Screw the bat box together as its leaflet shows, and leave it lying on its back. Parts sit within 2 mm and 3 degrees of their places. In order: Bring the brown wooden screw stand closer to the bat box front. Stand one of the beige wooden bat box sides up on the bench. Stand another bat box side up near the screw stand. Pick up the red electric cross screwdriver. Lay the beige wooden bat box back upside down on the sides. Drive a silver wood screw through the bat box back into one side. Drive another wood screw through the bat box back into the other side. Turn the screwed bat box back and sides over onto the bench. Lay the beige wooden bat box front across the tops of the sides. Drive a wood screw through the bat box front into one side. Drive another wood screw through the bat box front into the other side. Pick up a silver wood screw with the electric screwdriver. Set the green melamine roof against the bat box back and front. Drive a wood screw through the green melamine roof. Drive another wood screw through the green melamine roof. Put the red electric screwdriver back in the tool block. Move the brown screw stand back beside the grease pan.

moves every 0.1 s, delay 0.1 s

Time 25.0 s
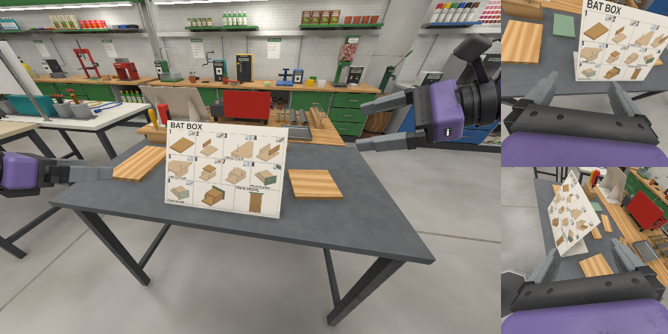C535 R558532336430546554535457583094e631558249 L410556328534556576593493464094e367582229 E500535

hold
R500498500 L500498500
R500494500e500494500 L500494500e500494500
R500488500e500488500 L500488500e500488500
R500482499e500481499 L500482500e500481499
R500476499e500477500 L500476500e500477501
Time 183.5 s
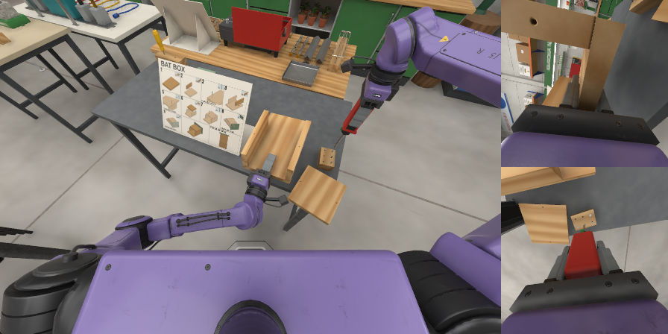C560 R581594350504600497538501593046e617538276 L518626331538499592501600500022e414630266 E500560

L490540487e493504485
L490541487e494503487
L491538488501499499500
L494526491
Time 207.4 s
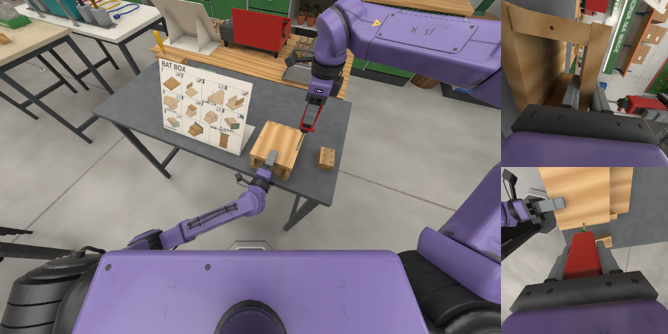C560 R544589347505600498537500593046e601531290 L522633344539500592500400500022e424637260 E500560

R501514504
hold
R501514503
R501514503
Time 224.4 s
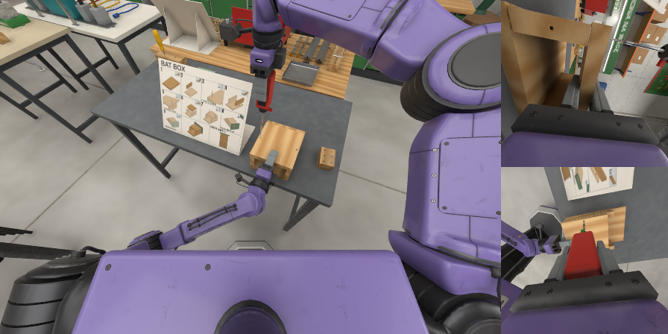C560 R509581361503600498538501592046e566531302 L522632343539500592500400500022e424637258 E500560

R500506500
R500506499
R500506500
R500507500
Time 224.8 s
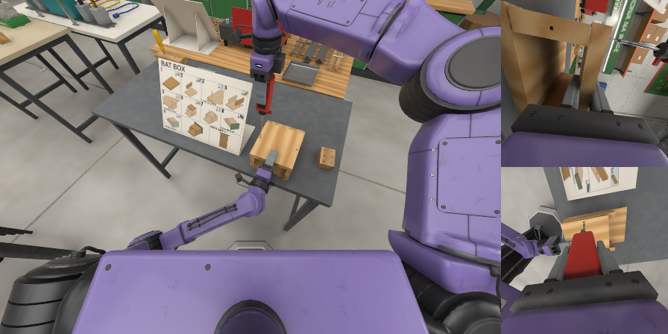C560 R509584361503600498538501592046e566532302 L522632343539500592500400500022e424637258 E500560

R500507500
hold
hold
hold
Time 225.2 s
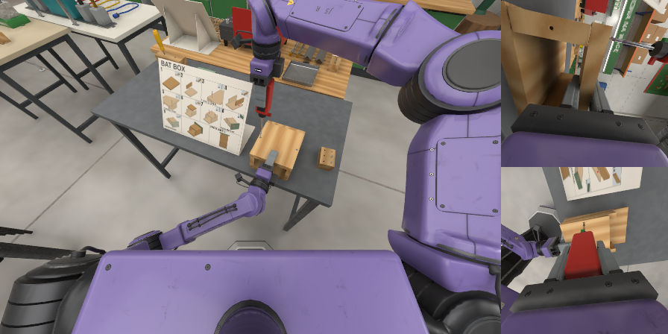C560 R509586361503600498538501592046e567532303 L522632343539500592500400500022e424637258 E500560

R500501500
R500503500
R500505500
R500504500
R500505500 L500501501
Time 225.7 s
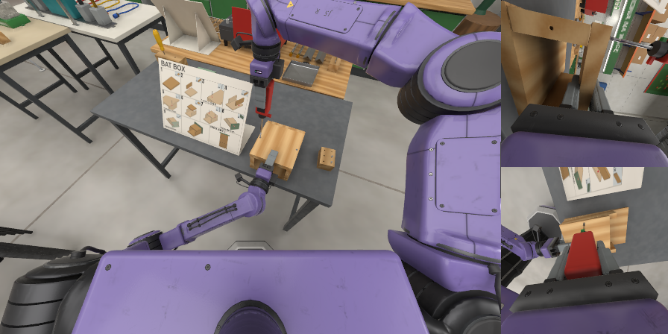C560 R509587361503600498538501592046e567533303 L522632343539500592500400500022e424637258 E500560

R500506500
R500507501
hold
hold
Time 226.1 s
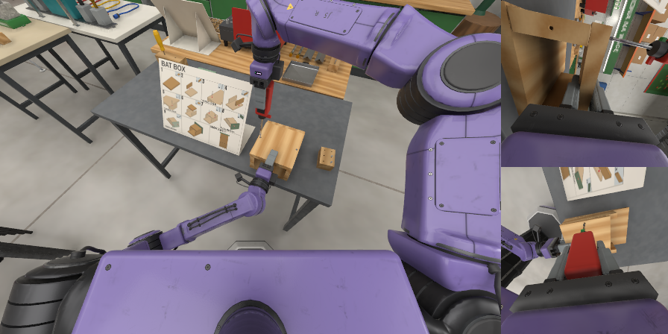C560 R509587361503600498538501592046e567533304 L522633343539500592500400500022e424637259 E500560

R500508501
R500508501
hold
hold
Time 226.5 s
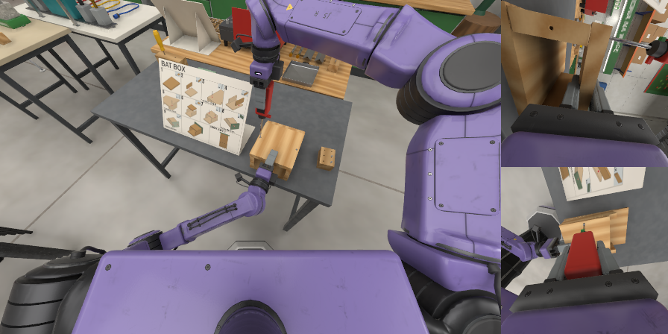C560 R509588362504600498538500593046e567533304 L522632343539500592500400500022e424637259 E500560

hold
hold
R500507501500500500500
R500508502
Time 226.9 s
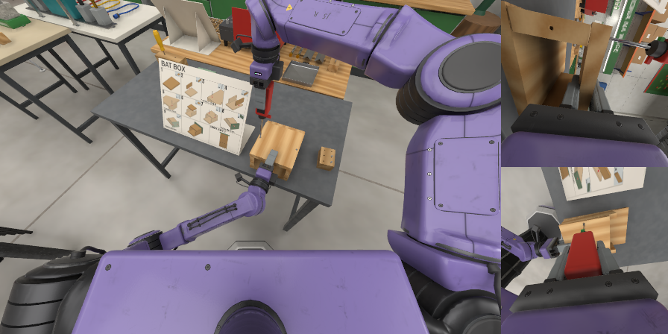C560 R509588362504600498538500593046e567533304 L522632343539500592500400500022e424637258 E500560

R500511502 L501501502
R500514503
hold
R500514503
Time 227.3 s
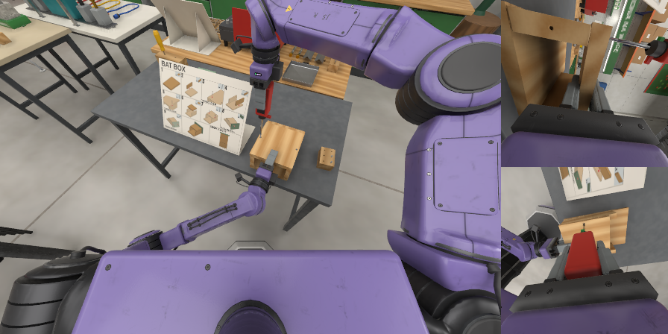C560 R509588362504600498538500593046e567534305 L522633344539500592500400500022e425637259 E500560

hold
R500514503
hold
R501514503
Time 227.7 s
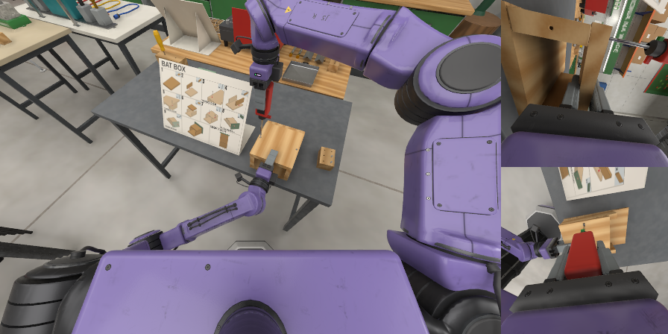C560 R509589362504600498538500593046e567534305 L522633344539500592500400500022e425637259 E500560

R501514503
hold
R500514503
hold
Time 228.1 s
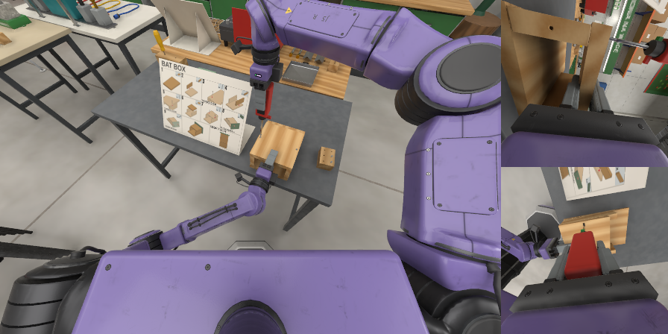C560 R509589362504600498537500593046e567534305 L522632344539500592500400500022e425637259 E500560

R500514503
hold
hold
R501514503
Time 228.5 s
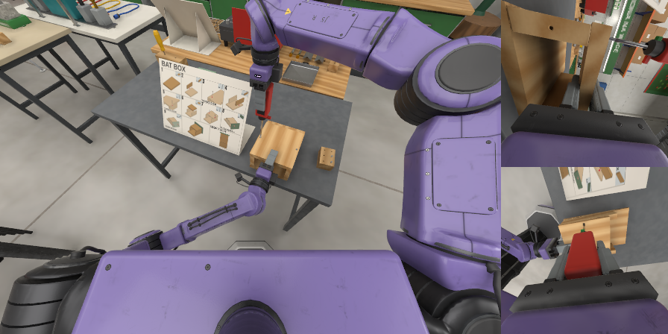C560 R509589362504600498537500593046e567534305 L522632344539500592500400500022e425637259 E500560

hold
hold
R500514502
hold
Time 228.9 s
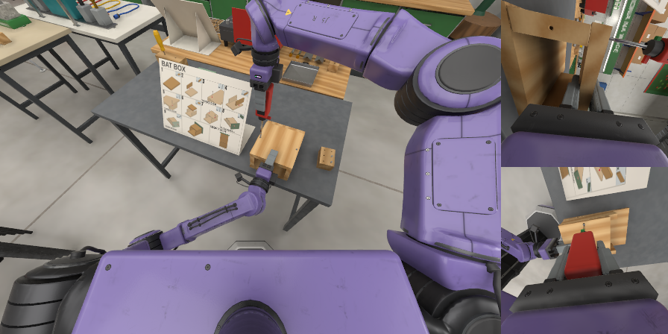C560 R509590362504600498537500593046e567534305 L522632344539500592500400500022e425637259 E500560

hold
R501514503
hold
hold
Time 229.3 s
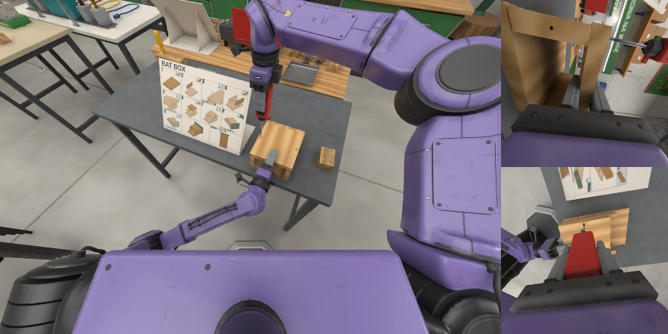C560 R509590362504600498537500593046e567534305 L522632344539500592500400500022e425637259 E500560

hold
R500514502
hold
hold
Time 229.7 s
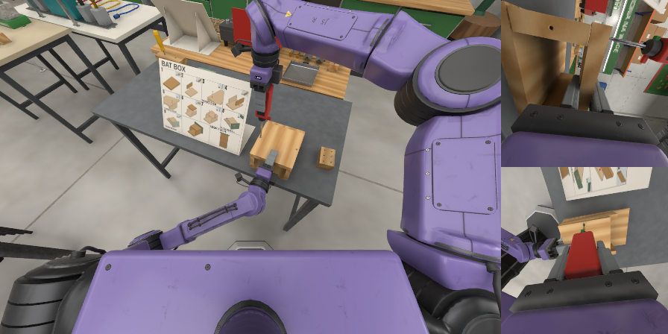C560 R509590362504600498537500593046e567534305 L522632344539500592500400500022e425637259 E500560

R501514503
hold
R501514503
hold
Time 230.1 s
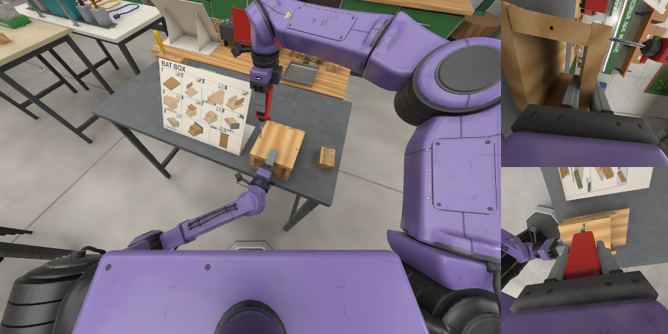C560 R509591362504600498537500593046e567535305 L522632344539500592500400500022e425637259 E500560

hold
R500514502
hold
hold
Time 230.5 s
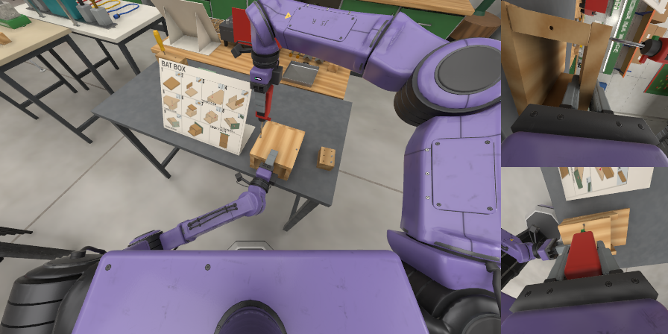C560 R509591362504600498537500593046e567535305 L522632344539500592500400500022e425637259 E500560

R501513503
hold
hold
hold
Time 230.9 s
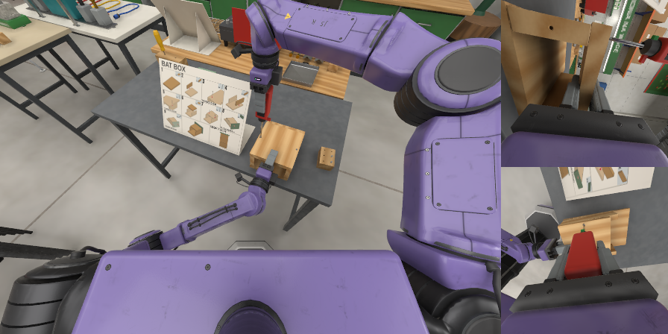C560 R509591362504600498537500593046e567535305 L522632344539500592500400500022e425637259 E500560

hold
hold
R500514503 L500501503
R500515503
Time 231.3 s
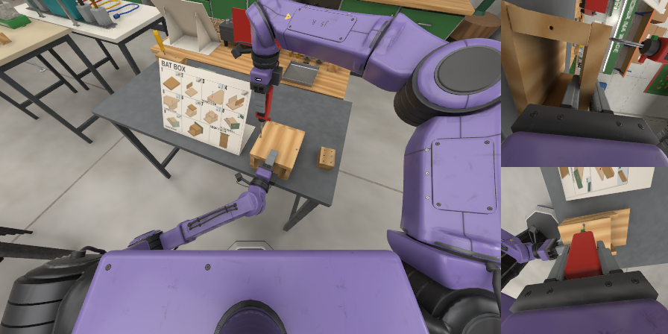C560 R509591362504600498537500593046e567535305 L522632344539500592500400500022e425637259 E500560

hold
R501515503
R501515503
hold
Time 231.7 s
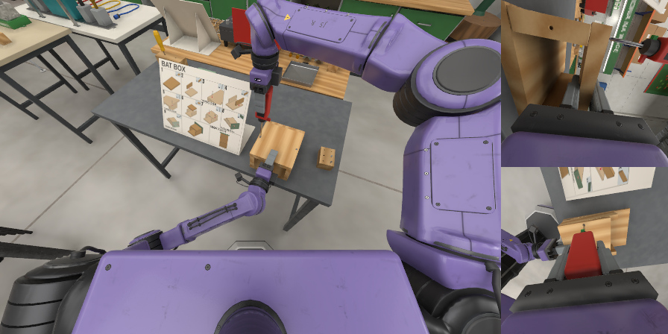C560 R509592362504600498537500593046e567535305 L522633344539500592500400500022e424637259 E500560

R500515503
R500515503
hold
hold
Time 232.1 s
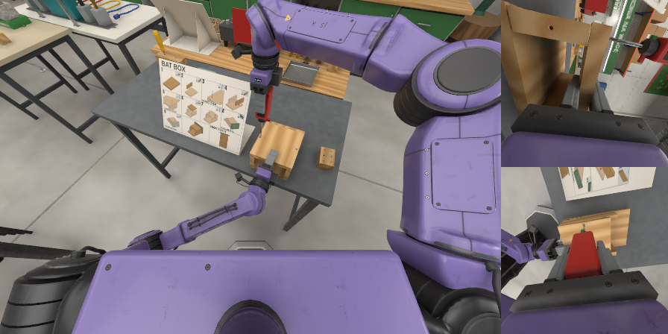C560 R509592362504600498537500593046e567535306 L522632344539500592500400500022e424637259 E500560

hold
R501515503
hold
hold
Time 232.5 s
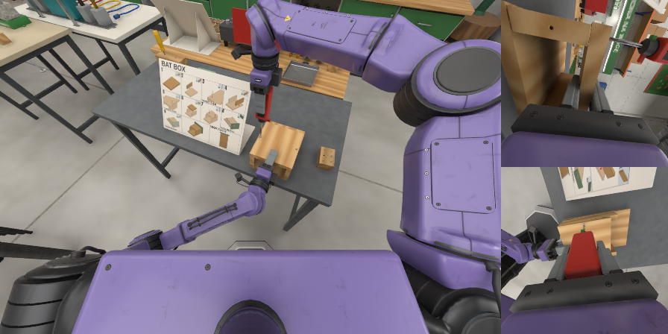C560 R509592362504600498536500593046e568535306 L522633344539500592500400500022e424637259 E500560

R500515503
hold
hold
hold
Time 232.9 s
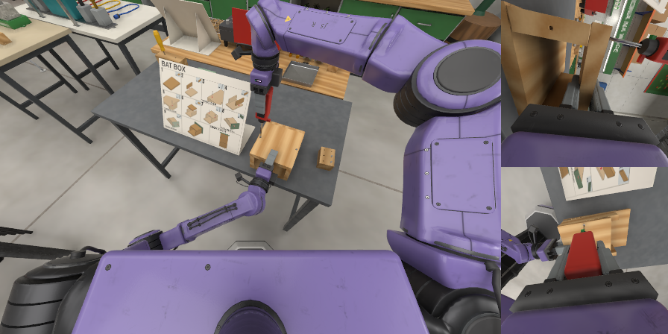C560 R509592362504600498536500593046e567535306 L522632344539500592500400500022e424637259 E500560

hold
R500515503
hold
hold
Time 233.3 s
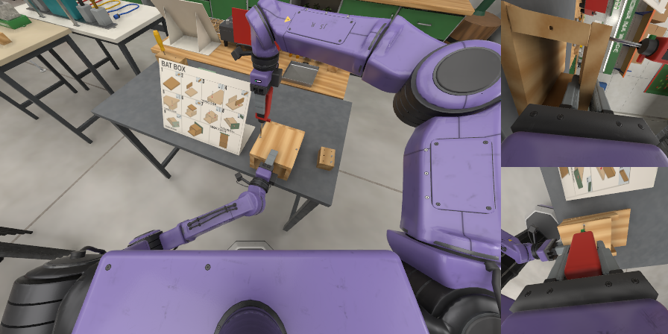C560 R509593362504600498536500593046e567535306 L522632344539500592500400500022e424637259 E500560

hold
hold
R501515503
hold
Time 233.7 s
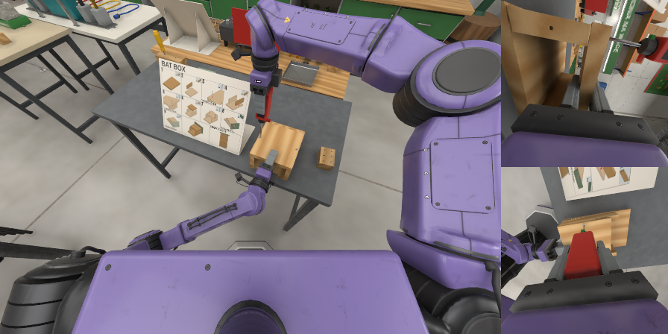C560 R509593362504600498536500593046e567536306 L522632344539500592500400500022e424637259 E500560

hold
hold
R500515503
hold
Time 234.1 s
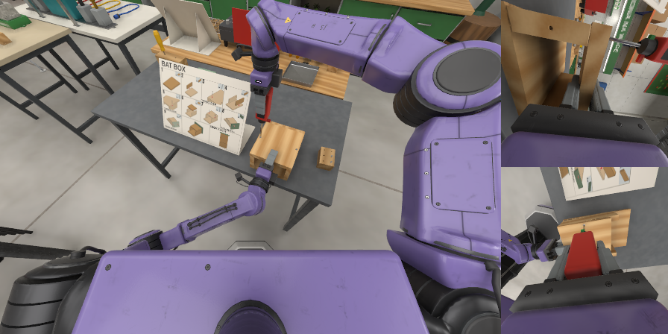C560 R509593362504600498536500593046e568536306 L522632344539500592500400500022e424637259 E500560

hold
hold
hold
R501515503
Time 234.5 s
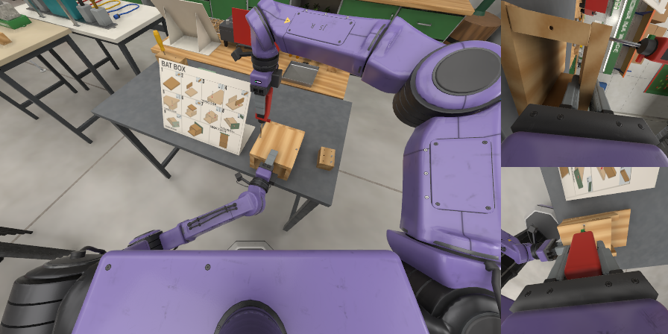C560 R509593362504600498536500593046e568536306 L522633344539500592500400500022e424637259 E500560

hold
R501516503
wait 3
R500516503
hold
L501502504
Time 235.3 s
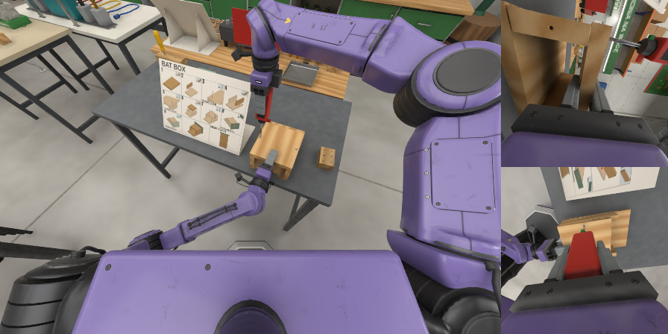C560 R509593362504600499536500593046e568536306 L522633344539500592500400500022e424637259 E500560

L501502505
hold
L501502506
hold
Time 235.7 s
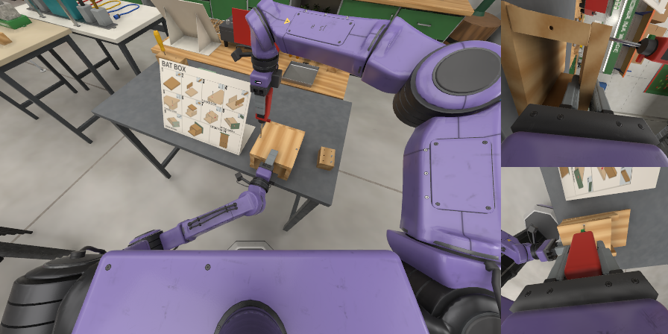C560 R509593362504600499536499593046e568536306 L522633344539500592500400500022e425637260 E500560

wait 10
R501512503 L501502505
R501509502 L501502504
R501505502
R501500501 L501502503
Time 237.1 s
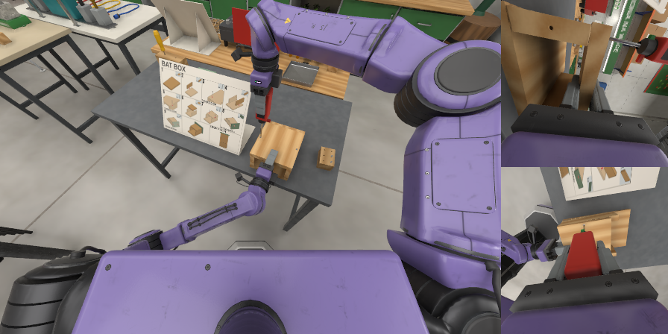C560 R509593362504600499536500593046e568535305 L522632344539500592500400500022e425637259 E500560

R501489501
R501479500 L501503503499500500528
R500478500
R499487499
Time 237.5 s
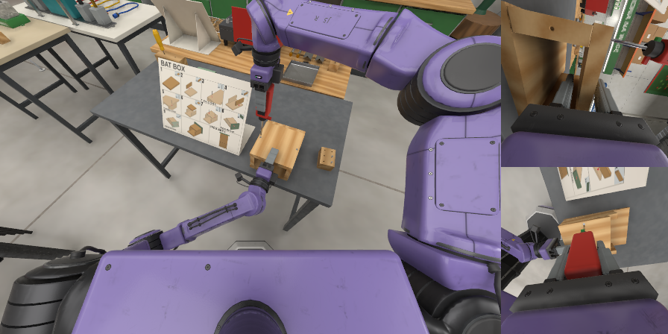C560 R509588361504600498538501592046e567533303 L522633344539501592500400501050e424637258 E500560

hold
L499500497
L494501487
R501499500 L489500475
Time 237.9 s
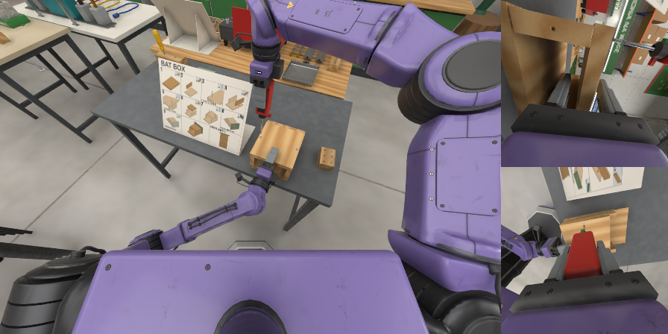C560 R509587361504600498538500593046e567533303 L522633342539501592500400501050e424637257 E500560

L485500466
L485499465e483500475
L489500475
hold
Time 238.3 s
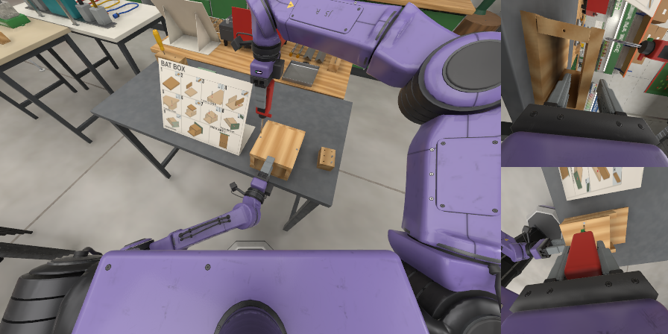C560 R509587361504600498538500593046e567533303 L517633331539501592500400501050e418637250 E500560

hold
hold
hold
L500500499
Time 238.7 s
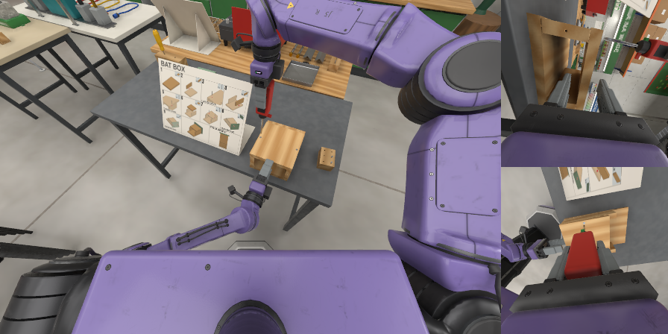C560 R509587361504600498538501593046e567533303 L517633330539501592500400501050e417637249 E500560

hold
hold
hold
L500500499
L500499497
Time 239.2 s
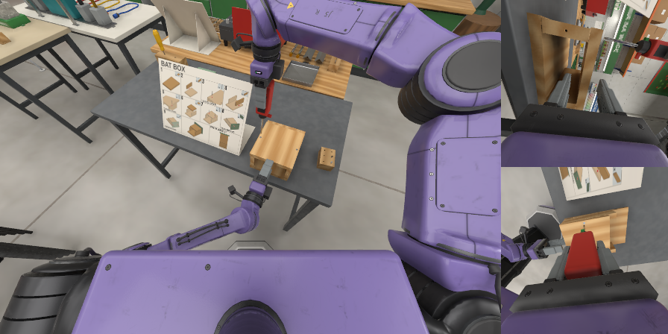C560 R509587361504600498538500593046e567533303 L517633330539501592500400501050e417637249 E500560

hold
hold
hold
hold
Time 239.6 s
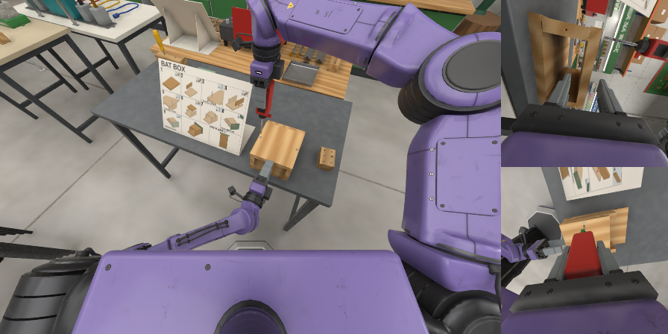C560 R509587361504600498538500593046e567533303 L517633330539501592500400501050e417637249 E500560

R523497494
R546496488500499500500
R565495484
R569498483499498500500
R569500485
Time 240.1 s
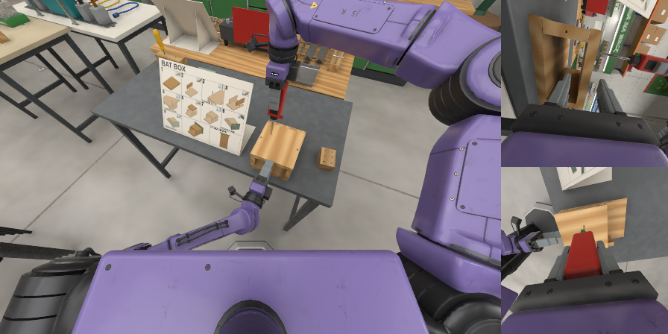C560 R525586358503600499537500593046e585531298 L517633330539501592500400501050e417637249 E500560

R566503486
R565506488499499500500
R566509488
R567513489500500500500
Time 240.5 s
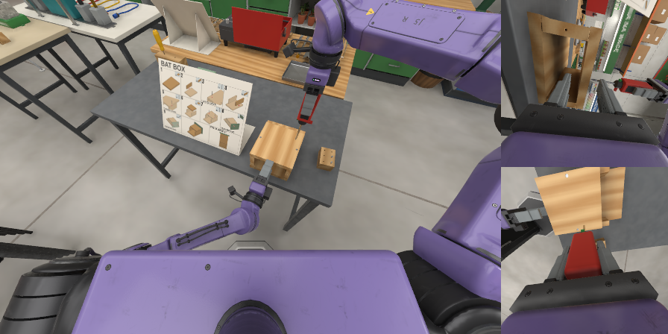C560 R549588353503600498535501593046e603532288 L517633330539501592500400501050e417637249 E500560

R567516489500501499500
R564520490
R561523492499502499500
R552529494
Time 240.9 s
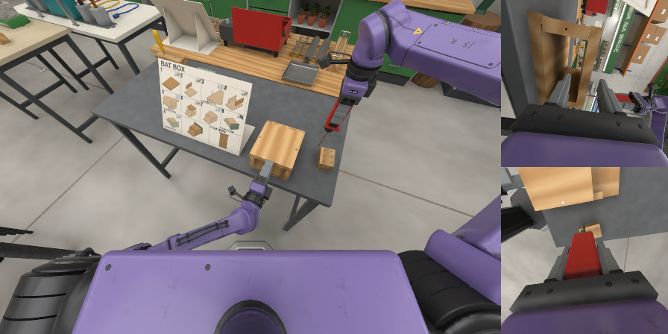C560 R572594350503600498536500593046e615538279 L517633330539501592500400501050e417637249 E500560

R541530495500502499500
R524523496
hold
hold
